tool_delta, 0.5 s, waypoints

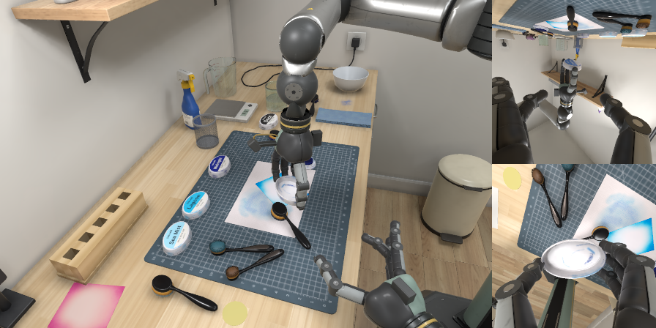R 71 495 557, -3 100 -9, -20 8 98, 92, tips 0 -56 145, 23 47 146, 0 54 146, -23 41 146. L 146 490 371, -43 0 90, -90 0 -43, 83, tips 0 51 145, 23 -99 132, 0 -49 147, -23 -99 132. Camera 1393, -4 61 79, 100 7 0

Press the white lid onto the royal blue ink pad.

R490408490493493473485t500519500i500487500m500481500r500497500 L500500499500500500501t500500500i500496496m500500500r500496496
